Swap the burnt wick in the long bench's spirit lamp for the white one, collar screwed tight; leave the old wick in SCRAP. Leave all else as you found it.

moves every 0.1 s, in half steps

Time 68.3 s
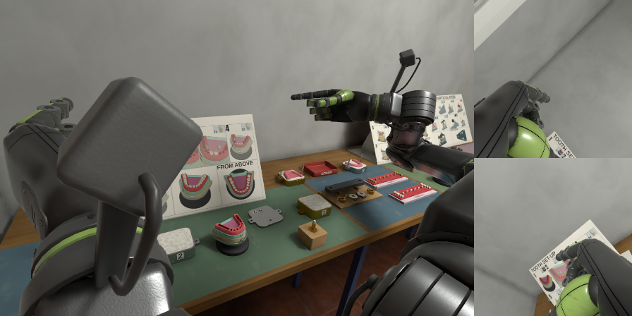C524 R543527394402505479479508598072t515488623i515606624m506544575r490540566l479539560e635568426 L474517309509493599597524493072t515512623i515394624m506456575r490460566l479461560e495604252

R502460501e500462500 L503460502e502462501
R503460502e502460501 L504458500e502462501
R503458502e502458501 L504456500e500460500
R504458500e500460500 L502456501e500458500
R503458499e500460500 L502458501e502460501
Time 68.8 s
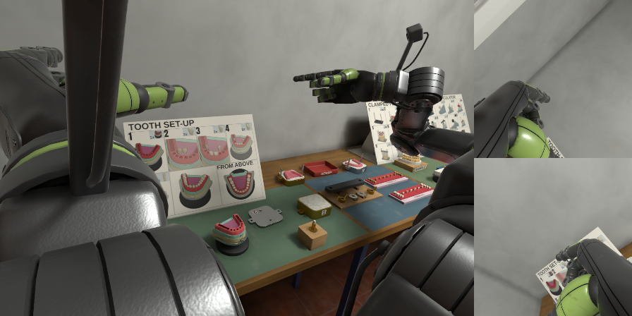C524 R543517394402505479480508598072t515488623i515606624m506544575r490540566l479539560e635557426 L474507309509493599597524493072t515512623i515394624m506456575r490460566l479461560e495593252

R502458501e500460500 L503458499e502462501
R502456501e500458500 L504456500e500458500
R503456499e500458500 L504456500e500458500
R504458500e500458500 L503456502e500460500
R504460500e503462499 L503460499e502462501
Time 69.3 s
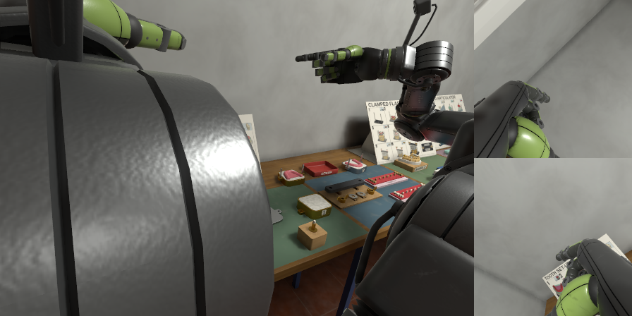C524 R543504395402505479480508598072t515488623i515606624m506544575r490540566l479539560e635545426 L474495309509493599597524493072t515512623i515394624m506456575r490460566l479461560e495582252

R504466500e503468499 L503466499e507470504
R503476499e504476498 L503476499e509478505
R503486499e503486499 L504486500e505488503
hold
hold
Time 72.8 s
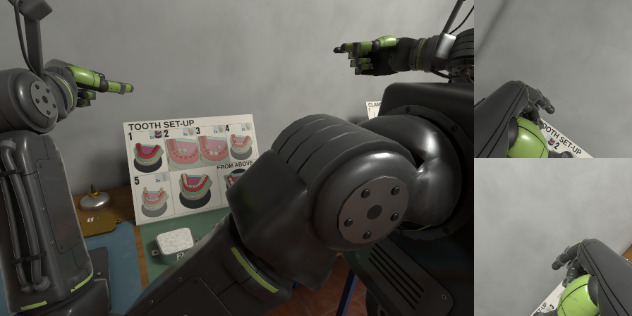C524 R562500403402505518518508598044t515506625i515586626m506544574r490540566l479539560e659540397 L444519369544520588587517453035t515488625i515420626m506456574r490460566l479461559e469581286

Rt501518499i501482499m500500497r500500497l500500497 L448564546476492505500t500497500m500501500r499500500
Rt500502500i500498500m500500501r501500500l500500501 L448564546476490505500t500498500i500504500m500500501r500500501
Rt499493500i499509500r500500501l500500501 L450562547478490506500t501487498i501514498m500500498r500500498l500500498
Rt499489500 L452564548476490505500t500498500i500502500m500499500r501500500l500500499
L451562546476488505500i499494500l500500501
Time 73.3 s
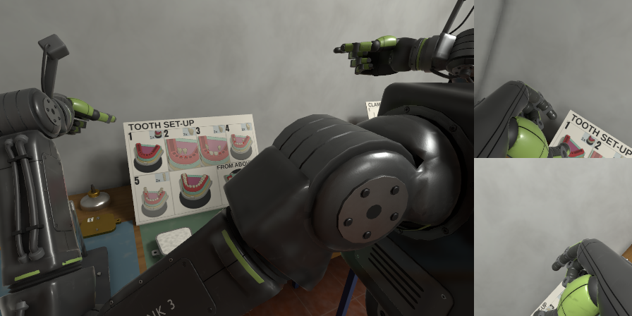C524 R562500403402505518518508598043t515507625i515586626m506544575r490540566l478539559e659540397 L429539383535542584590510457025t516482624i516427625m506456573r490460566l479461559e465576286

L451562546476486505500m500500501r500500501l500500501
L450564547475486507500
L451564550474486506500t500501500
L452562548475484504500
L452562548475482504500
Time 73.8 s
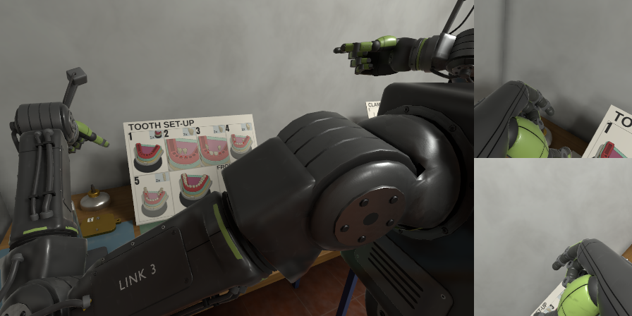C524 R562500403402505518518508598044t515506625i515587626m506544575r490540566l478539559e659540397 L414558396523562575594505467032t515485625i515421625m506456574r490460566l479461559e459569292

L453564549474480506500
L453564549472480505500
L453566549473480503500
L456566549473478503500
L460568546473478503500
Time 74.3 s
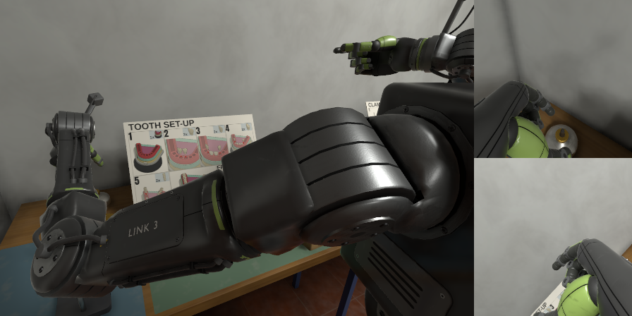C524 R562500403402505518518508598044t515506625i515587626m506544575r490540566l478539559e659540397 L400579409509581558599501483032t515485625i515421625m506456574r490460566l479461559e456564310

L464570544476478502500
L471572539478480501500
L482560527485486503500
L492544514492492502500
L500520504
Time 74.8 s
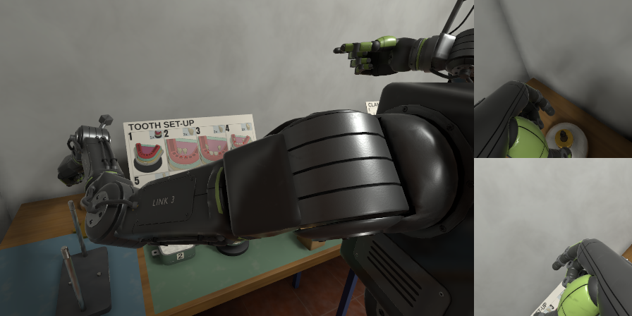C524 R562500403402505518518508598044t515506625i515587626m506544575r490540566l478539559e659540397 L394597416503589545600500495032t515485625i515421625m506456574r490460566l479461559e462562329

hold
hold
L503496499
hold
hold
L503494499
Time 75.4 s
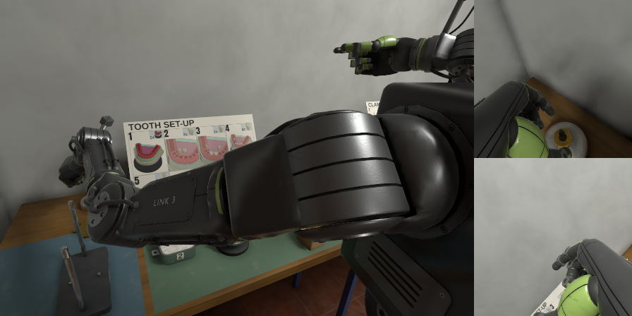C524 R562500403402505518518508598044t515506625i515587626m506544575r490540566l478539559e659540397 L394597417502589545600500495032t515485625i515421625m506456574r490460566l479461559e462562330

R506498497 L504492498
hold
hold
hold
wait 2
R500500496497498501500
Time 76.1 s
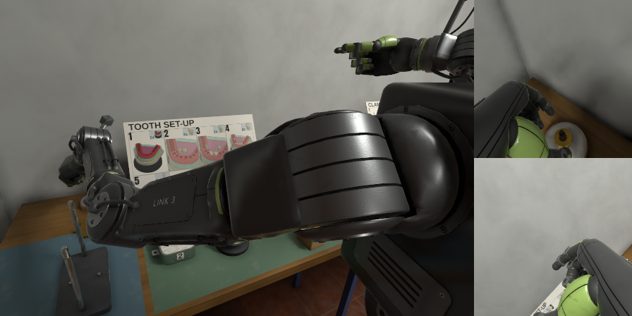C524 R562500403402505518518508598044t515506625i515587626m506544575r490540566l478539559e660540396 L394596417502589545600500495032t515485625i515421625m506456574r490460566l479461559e462562330

R493506492493494500500
R487512486489488503500e501506498
R481518480484484504500e505508499
R478524474476480505500e501512498
R473528466469474505500e499514497
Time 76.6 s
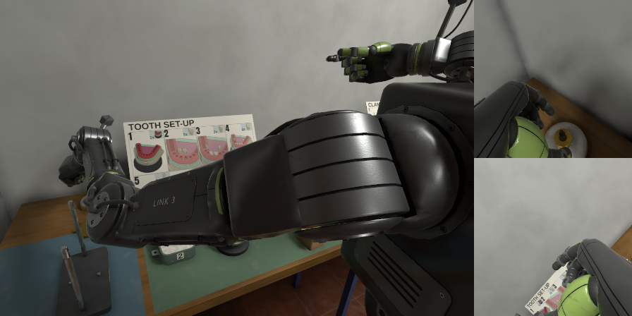C524 R557504398400504505506522597044t515506625i515587626m506544575r490540566l478539559e659541396 L394596417502589545600500495032t515485625i515421625m506456574r490460566l479461559e462562330

R470530460461470508500e499518497
R472532452456468509500e499520495
R472530445447466511500e499522495
R475524439440464512500e499522495
R478520437432464514500e500524493
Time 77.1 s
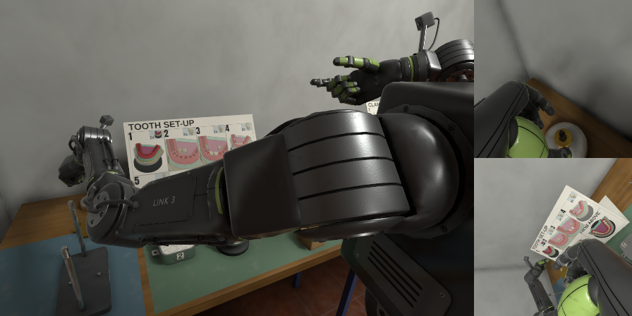C524 R549512384404489476474562574044t515506625i515587626m506544575r490540566l478539559e659547395 L394596417502589545600500495032t515485625i515421625m506456574r490460566l479461559e462562330

R482512435425464515500e500526493
R487500435417464517500e496526491
R494488441408466516500e499528490
R500478452402466515500e500530488
R503470467397468515500e500530488
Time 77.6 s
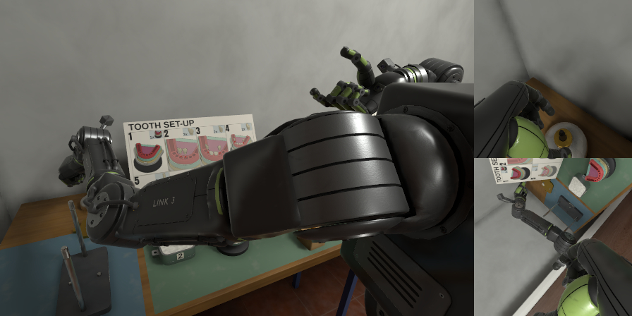C524 R545510368417451473450586495044t515506625i515587626m506544575r490540566l478539559e658554393 L394596417502589545600500495032t515485625i515421625m506456574r490460566l479461559e462562330

R506464485391470514500e498532487
R509462505383472511500e497534485
R507464527378476511500e496536484
R505474547377478510500e494536483
R503490564376480507500e495538481
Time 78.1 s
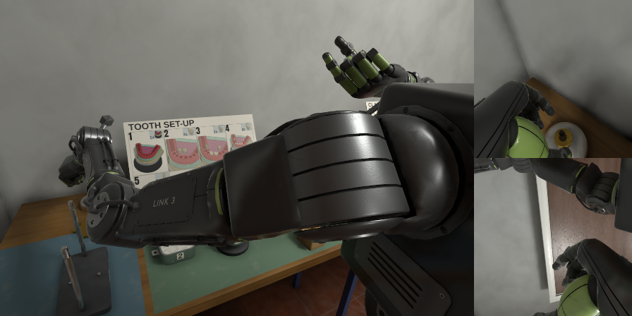C524 R546501374425438523455523414044t515506625i515587626m506544575r490540566l478539559e659562389 L394597417502589545600500495032t515485625i515421625m506456574r490460566l479461559e462562330

R498506580375482505500e493538480
R496526588373486504500
R493548588376488503500
R493570586379492502500e493538475
R490590577381494499500e493536475
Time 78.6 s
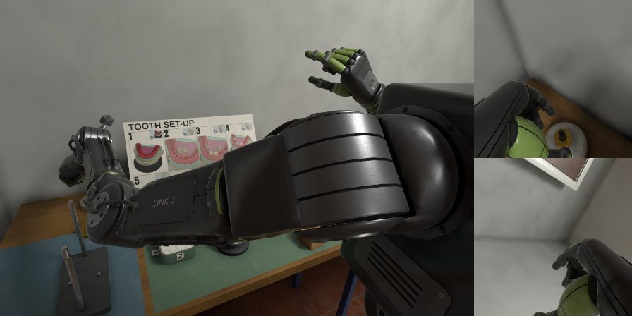C524 R544513399421491560466425444044t515506625i515587626m506544575r490540566l478539559e658571384 L394596417502589545600500495032t515485625i515421625m506456574r490460566l479461559e462562330

R491604564386496497500
R493616549390498495500
R493622533394500492500
R496622516402502490500
R500620500410504488500
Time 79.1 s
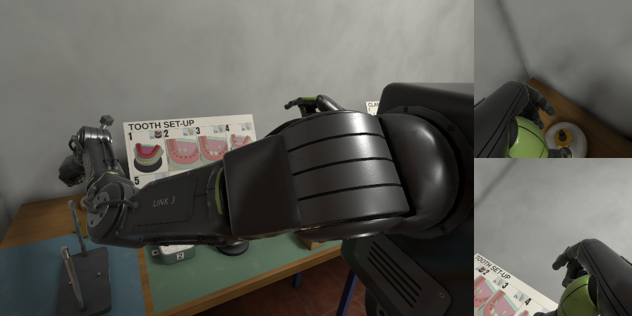C524 R541548410421550535461415535044t515506625i515587626m506544575r490540566l478539559e658577378 L394596417502589545600500495032t515485625i515421625m506456574r490460566l479461559e462562330

R502612488417504487500
R504602477425504487500
R508590470434504487500
R510578467442504488500
R510566467451502488500
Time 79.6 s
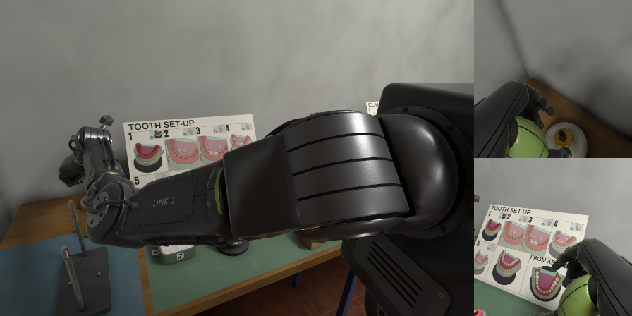C524 R542574403428569498457457579044t515506625i515587626m506544575r490540566l478539559e658582373 L394596417502589545600500495032t515485625i515421625m506456574r490460566l479461559e462562330

R509554468458502490500
R509542473467502490500
R507528479476500493500
R506516485484500496500
R505508491
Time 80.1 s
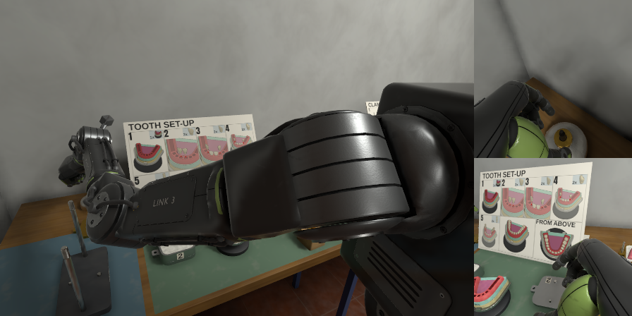C524 R544587396433571476456489589044t515506625i515587626m506544575r490540566l478539559e658583371 L394596417502589545600500495032t515485625i515421625m506456574r490460566l479461559e462562330

R503502495498500499500
hold
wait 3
R501496498
hold
hold
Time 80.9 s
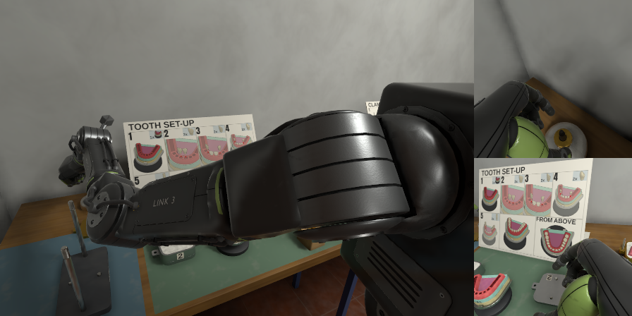C524 R544587395434571475456491589044t515506625i515587626m506544575r490540566l478539559e658583371 L394596417502589545600500495032t515485625i515421625m506456574r490460566l479461559e462562330

hold
L501514503500498500500t500497500i501503500
L500534509t500492499i501507500m500500499r500500498l500500499
L502542508t500496499i500503500m500501500r500500499l501500500
L502540504t500502500i500499500m500500501r500500501
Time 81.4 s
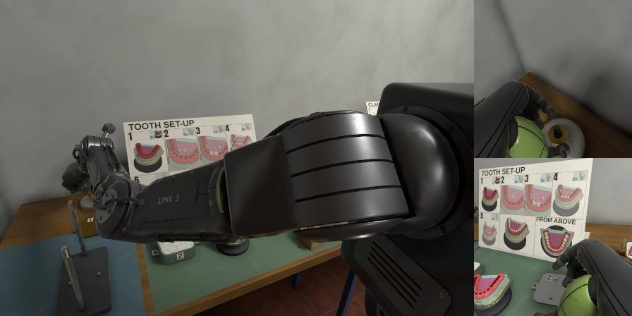C524 R544587395434571475456491589044t515506625i515587626m506544575r490540566l478539559e658583371 L394604418502589545600500496024t515480624i515425625m506457574r490460565l479461559e464562333

L501532498m500500501r500500501l500500501
L502522497
L502510497t500501500
L504500498
R503498499
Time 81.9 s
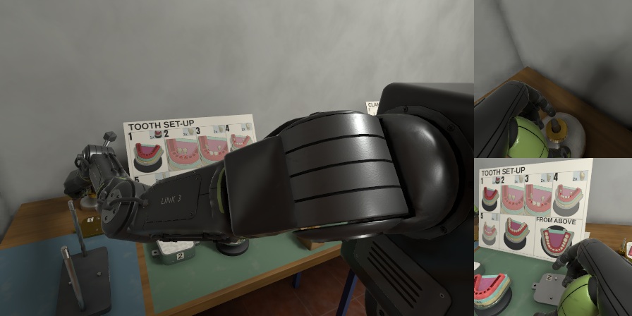C524 R544587395434571475456491589044t515506625i515587626m506544575r490540566l478539559e658583371 L394609418502589545600500496029t515484624i515423625m506457574r490460566l478461560e465563334

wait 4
L502496497
hold
hold
L504496498
hold
Lt500495500i500504500
hold
Lt500495500i500504500
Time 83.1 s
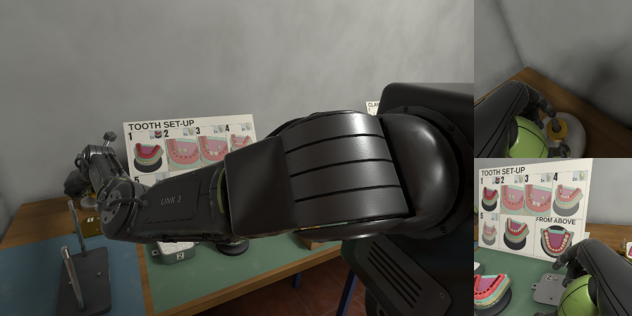C524 R544587395434571475456491589044t515506625i515587626m506544575r490540566l478539559e658583371 L394609418502589545600500496024t515480624i516426625m506457574r490460566l478461560e465563334

Lt500496500i500504500
Lt500496500i500504500
Lt500496500i500504500
Lt500496500i500504500
Lt499496500i499499500
Lt500496499i500504499
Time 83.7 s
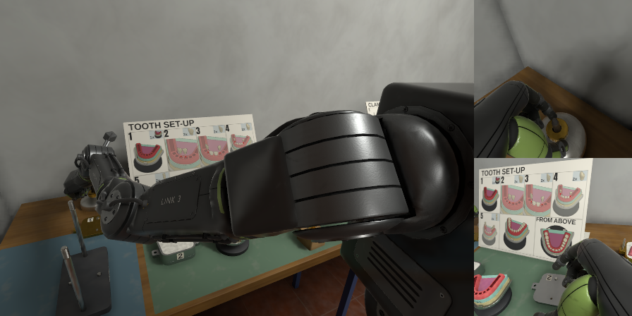C524 R544587395434571475456491589044t515506625i515587626m506544575r490540566l478539559e658583371 L394609418502589545600500496017t515475625i515429626m506457574r490460566l478461560e465563334

Lt501488497i501513497m500500497r500500498l501500498
Lt502481494i503521494r500500497
Lt502481494i503521494m500500497r500500497l501500497
L504490498t502480494i503521494m500500497r500500497
L504480498m500500497r500500497l501500497
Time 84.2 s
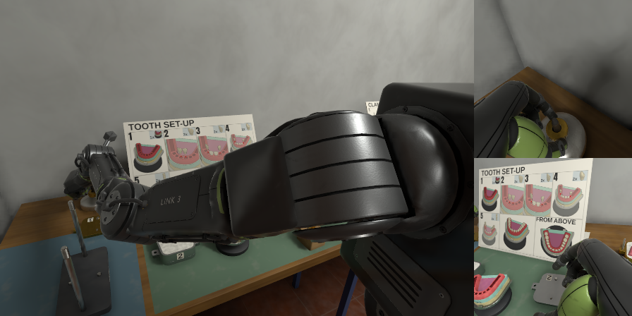C524 R544587395434571475456491589044t515506625i515587626m506544575r490540566l478539559e658583371 L394609418502589545600500496014t515473624i516432625m506456570r490460563l479461557e465564333

L503460495m500500497r500500497
L507436492500504500500m500500497r500500497l500500498
L514418483500510500500m500500497r500499497l500500498
L524406474500516500500e471488454
L535406467500522500500m500500497r500499498l500499498
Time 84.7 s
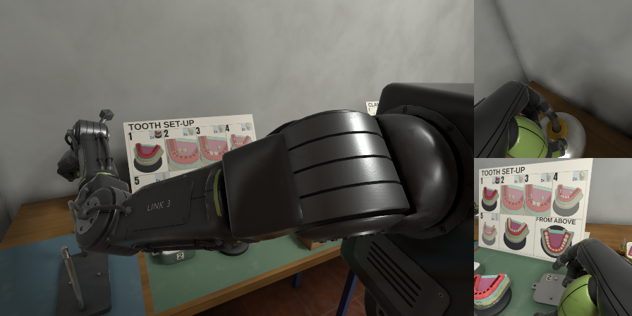C524 R544587395434571475456491589044t515506625i515587626m506544575r490540566l478539559e658583371 L397589414505589545599500487014t515473624i516432625m506456566r491460558l479461553e460562326

L542410462500528500500
L550416462499534497500
L559422462499536497500t503480494m500499499r499499499l500499499
L566430462500536500500
L568440461500538500500
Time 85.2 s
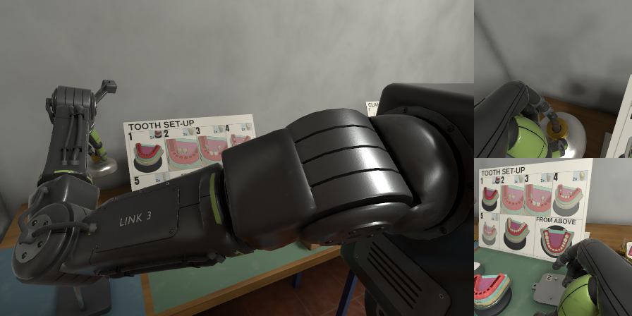C524 R544587395434571475456491589044t515506625i515587626m506544575r490540566l478539559e658583371 L412569404518589541591501458014t515473624i516432625m506455563r490458556l478459551e454558309

L569450464499538497500r500498499l500499499
L573456466499538497500
L575464469501538498500
L577470470501538498500
L579476471498538499500
